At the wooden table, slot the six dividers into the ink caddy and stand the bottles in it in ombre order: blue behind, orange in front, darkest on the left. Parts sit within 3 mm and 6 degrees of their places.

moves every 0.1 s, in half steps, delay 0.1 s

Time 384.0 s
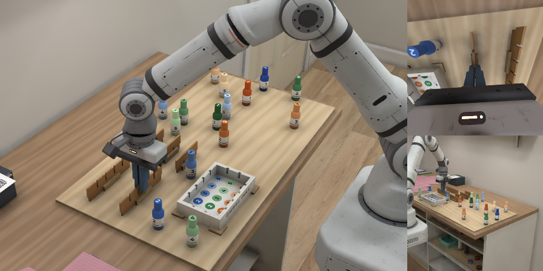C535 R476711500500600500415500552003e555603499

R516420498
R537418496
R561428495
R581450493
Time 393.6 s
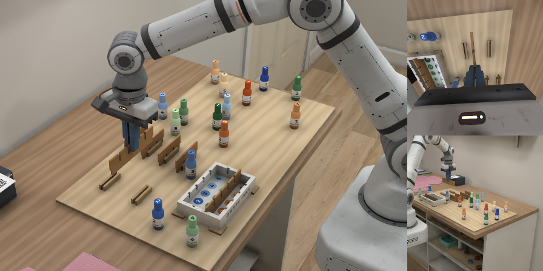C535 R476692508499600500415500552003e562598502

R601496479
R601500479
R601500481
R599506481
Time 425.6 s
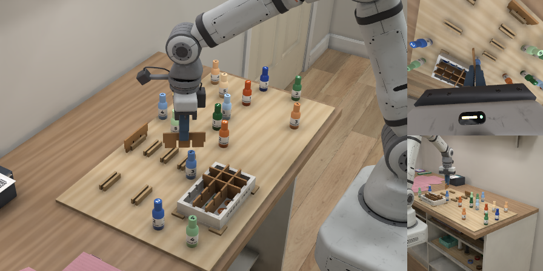C535 R502691515499600500500500600003e583586503

R542500444498538498500
R542500444498538498500
R538504448500540500500
R535512454500538500500
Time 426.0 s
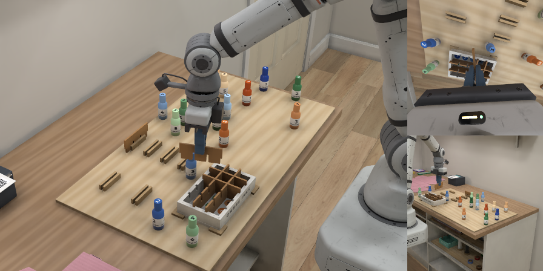C535 R510691503500600500529500596003e590583499

R528524463500534500500
R519534474500530500500
R512538485498518500500
R505536492498506500500
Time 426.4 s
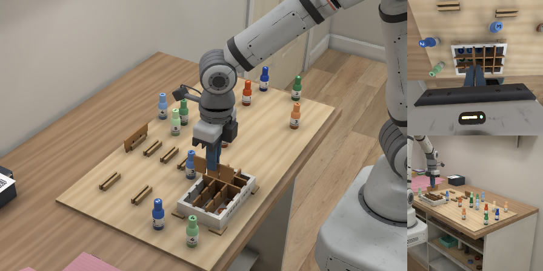C535 R516697495499600501551500586003e590583497

R502522498
hold
R500500500
hold
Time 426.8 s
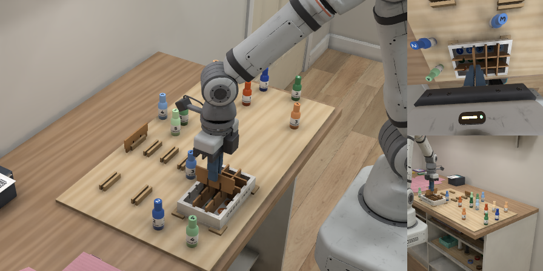C535 R516701495500600500552500585003e589584497

hold
hold
hold
R500502500
R500506500
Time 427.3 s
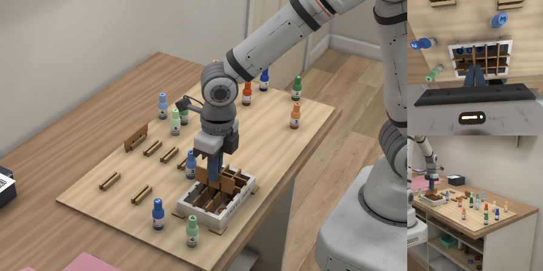C535 R516701495499600500552500586003e588584497

R500512498502500500500
R502518498502500502500
R502522498502500504500
R502522500504500504500
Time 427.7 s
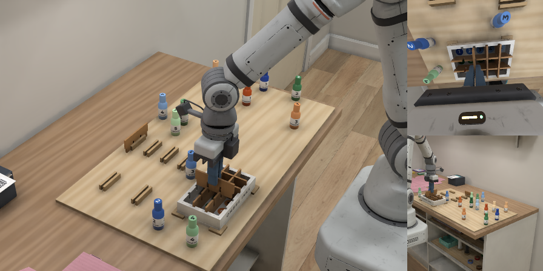C535 R516705495498600501552500586003e587585497

R500516500504500504500
R500510500502500504500
R500506500502502504500
R498506502
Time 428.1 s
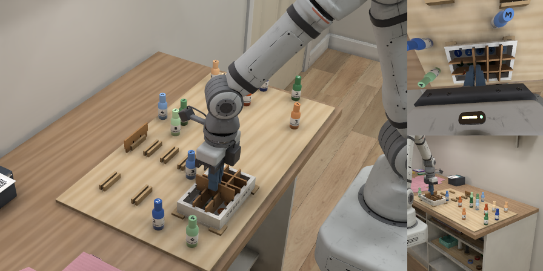C535 R516708495495600503552500585003e586585496

R498506502
R500506500
hold
R502502498498500498500
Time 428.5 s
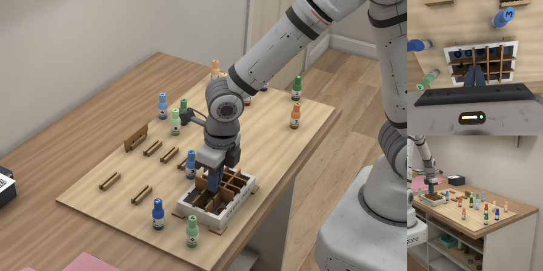C535 R516709495495600503552500585003e585585496

R502504498496500496500
R500506500495500493500
R500506500497500494500
hold
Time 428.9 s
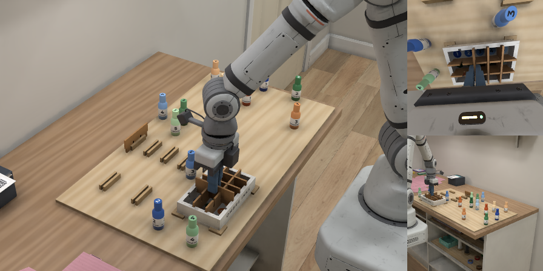C535 R516710495499600500552500585003e583586497

hold
hold
R500506500
R500512500
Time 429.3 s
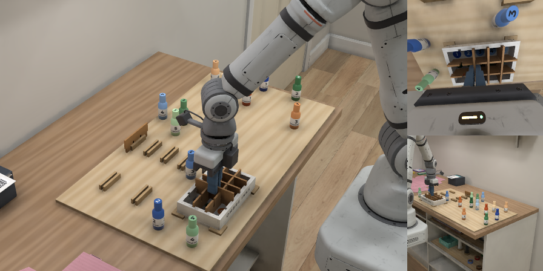C535 R516710495499600501552500585003e583586497

R500514500
R500510500500500500514
R500504500500500500506
hold
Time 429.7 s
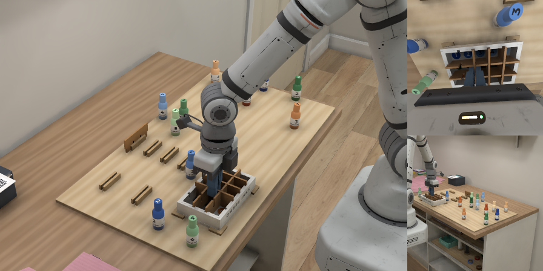C535 R516712495499600501552500585012e581587497

hold
hold
hold
R500496500
R500478500
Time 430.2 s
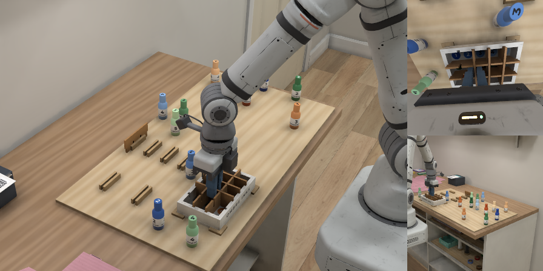C535 R516712495499600501552500585008e581587497

R500456502500498500500
R495442508500488500500
R486442515500476500518
R477456526500466500500
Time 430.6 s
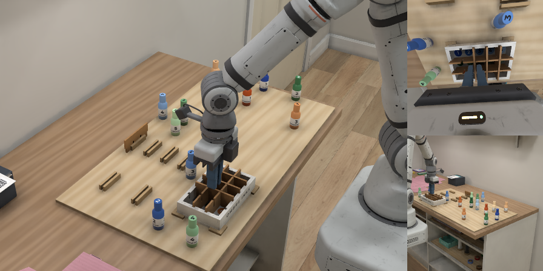C535 R515703496499600501547500588008e588584497

R468472535500462498500
R461488546500462498500
R456498554500462500500
R454500555500460500500
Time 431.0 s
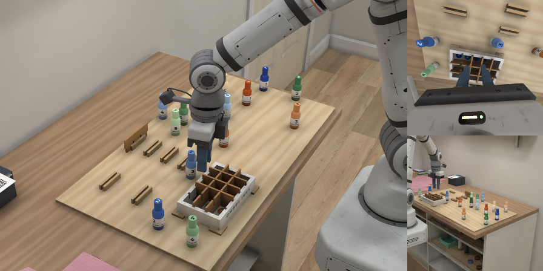C535 R508697504500600500520500598026e583586500

R454500555500460500500
R454500555500460500500
R454500555500462502500
R454500555500462502500
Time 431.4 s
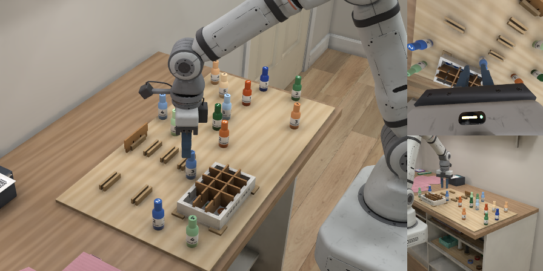C535 R498697516500600500490500600026e575590505

R454500555502460500500
R452500557502460500500
R452500555500460500500
R454500555500462500500
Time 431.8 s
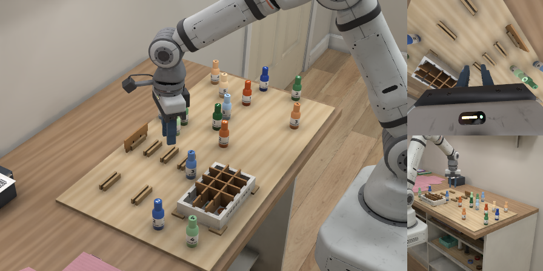C535 R488697529500600500462500592026e566596511

R454500555500462502500
R454502555500460502500
R454502555502460500500
R456506552502462500500
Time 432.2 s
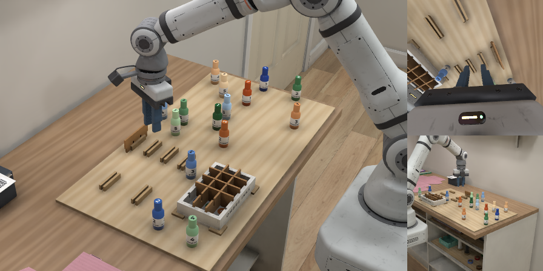C535 R477698542500600500433500575026e558603517

R461512546500462502500
R470524537500464502500
R479534526500468500500
R488538515502482500500
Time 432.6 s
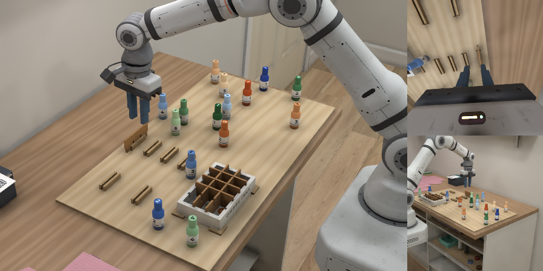C535 R470701550500600500418500557026e551610522

R493536507
R498522502
R500508500500500500500
hold
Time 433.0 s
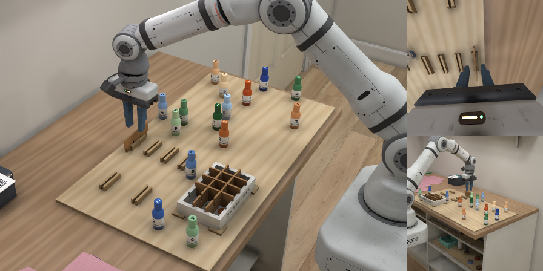C535 R469708551500600500415500552026e549613523

hold
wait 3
R500514500
R500528500
R500532500
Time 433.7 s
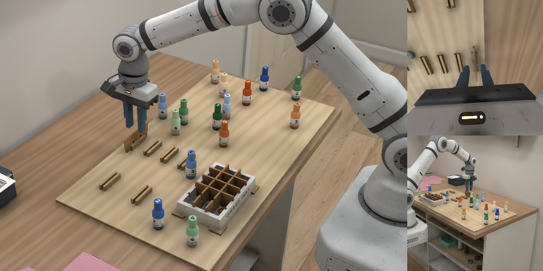C535 R469710551500600500415500552026e548614523

R500524500
R502514500
hold
R500500500
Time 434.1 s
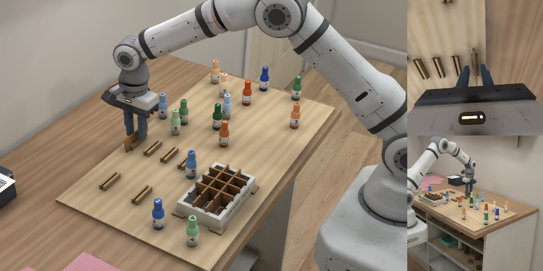C535 R469714551500600500415500552026e548615523

R500500500498500500474
hold
R500498500500500500500
hold
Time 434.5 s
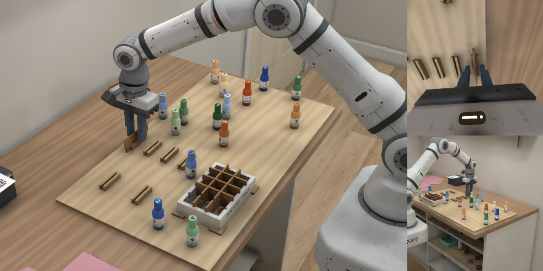C535 R469714552500600499415501552014e547615524

hold
hold
hold
hold
R500478500
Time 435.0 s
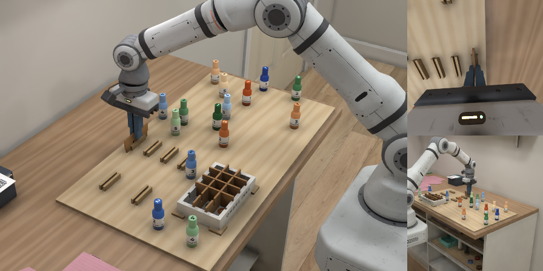C535 R469714551500600500415500552003e547615524

R500456498500504500500
R505438494500516500500
R507434491500528500500
R512438483500536500500
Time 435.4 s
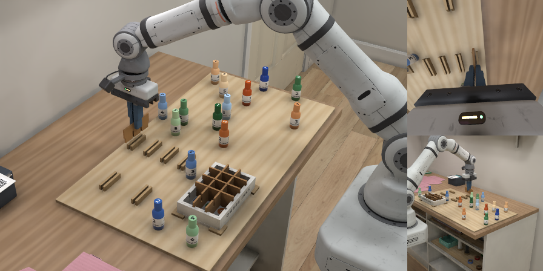C535 R470702550500600500421500561003e551610522

R517446476500538500500
R524458466500538498500
R529466459500538498500
R536476450500538500500
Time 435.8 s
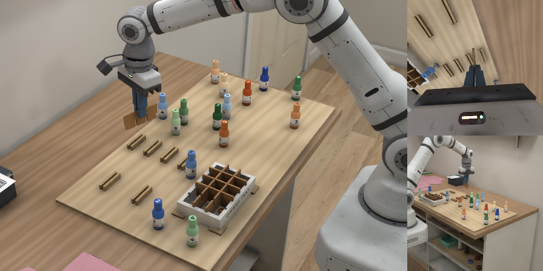C535 R475692542500600500445500583003e558603517

R540484442500538500500
R545492435500540500500
R548498431498540500500
R548498431498538500500
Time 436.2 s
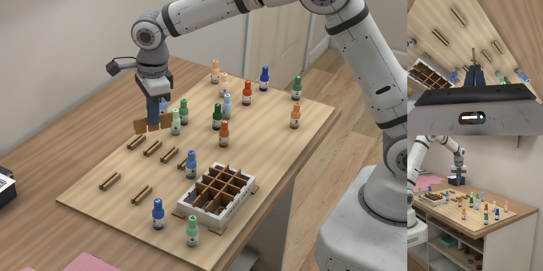C535 R484691530499600500468500595003e567595510

R548498433500538498500
R548500431500538498500
R548500431500538500500
R548498431498538500500
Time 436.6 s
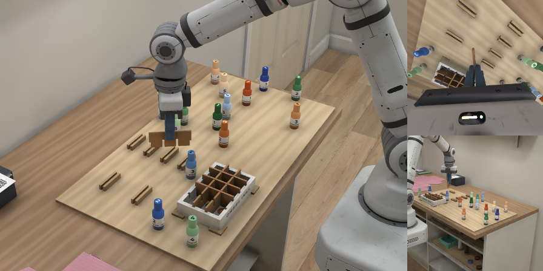C535 R494691515500600500496499600003e576589504

R548498431498538500500
R548500431500538500500
R548500433500538498500
R545502435500540498500
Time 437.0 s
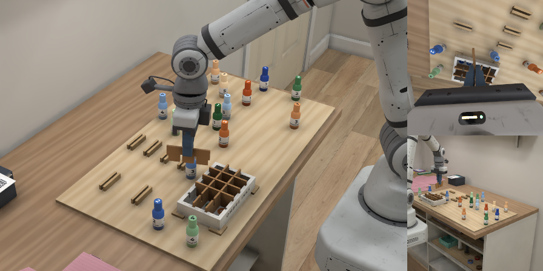C535 R504691500500600501525500597003e584585498

R541510440498538500500
R533524453498536500500
R524536466500530500500
R512540481500518500500
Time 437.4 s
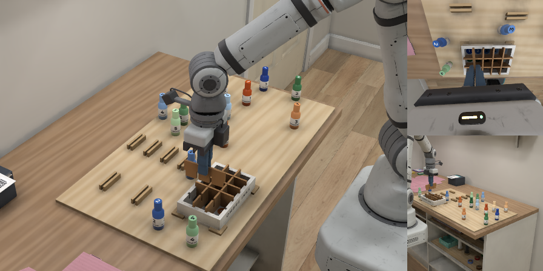C535 R511696489500600500550500587003e588584495

R507536491
R502522498
hold
hold
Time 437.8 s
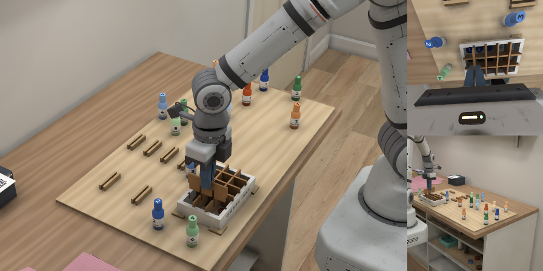C535 R512701488500600500552500585003e585585495

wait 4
R500502498
R500506498
R502514500
R502520500502500502500
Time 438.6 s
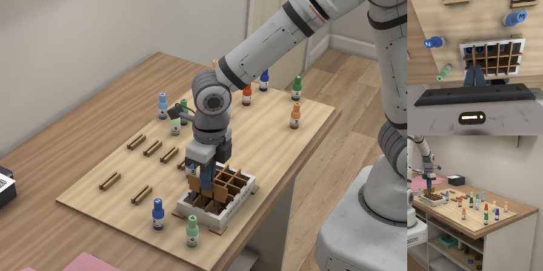C535 R512702488500600500552500586003e584586495

R500522500502500504500
R500520498504500504500
R502516500504500504500
R502510500502500504500
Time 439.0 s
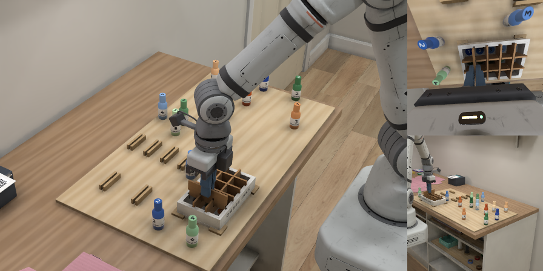C535 R512707488497600502552500586003e583586494

R500506500502500504500
R498504500
R498506502
R500506502
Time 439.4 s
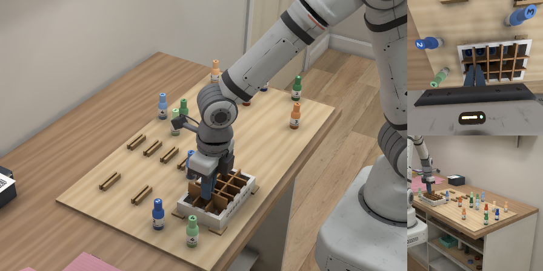C535 R512708488495600503552500586003e583586494

R502506500
R502502498498500498500
R502504498497500494500
R500506498495500491500
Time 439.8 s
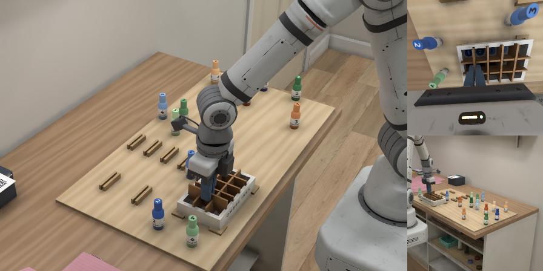C535 R512709488497600502552500586003e581587494

hold
hold
hold
R500508500
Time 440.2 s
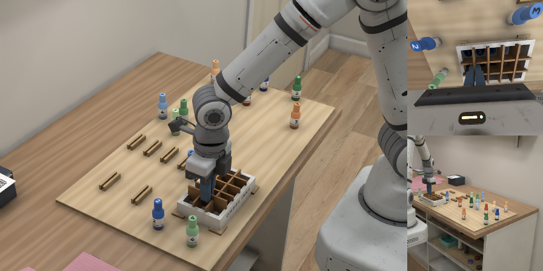C535 R512710488499600501552500586003e580587494

R500514500
R498514500
R500508500500500498515
R500504500500500498506
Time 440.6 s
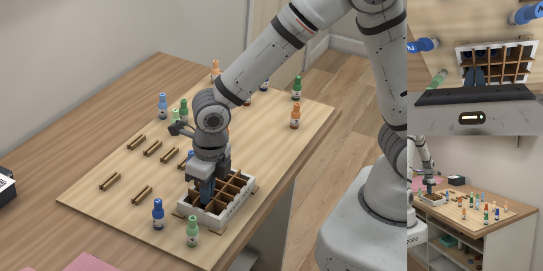C535 R512712488500600501552500586003e578588494

hold
hold
hold
hold
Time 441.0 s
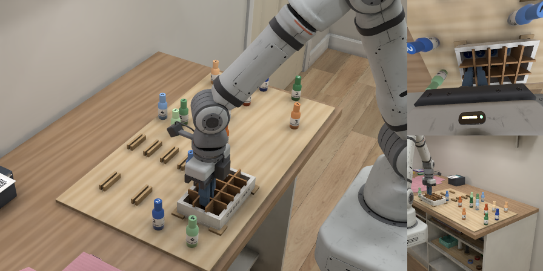C535 R512712488500600501552500586008e578588494

R500496500
R500478500
R502454502
R506436517
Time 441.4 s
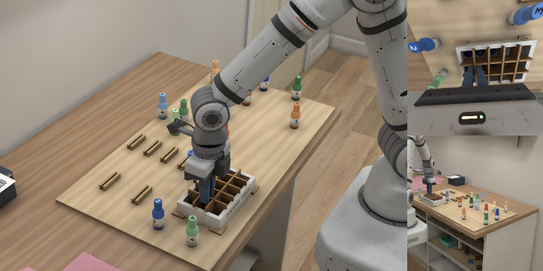C535 R512708488500600501552500586008e581587494

R510432535500500502528
R521452565
R530478590
R535494604
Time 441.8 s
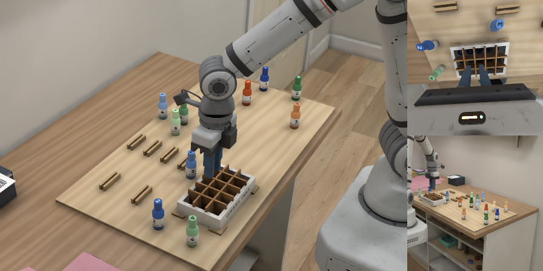C535 R517697501499600500552500586027e592583499

R537500609500502498500
R537500609
R537502609
R537502609
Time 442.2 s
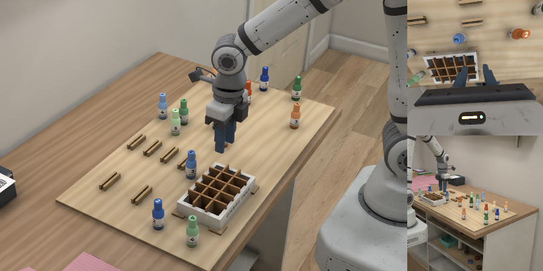C535 R524697524500600500552501585036e596582505

R537500609
R537500609
R537502609
R534502610
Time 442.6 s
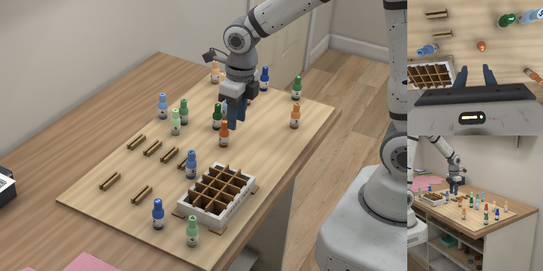C535 R532697548500600500552501585036e597583511

R534502610
R536502611
R537502609
R534500610
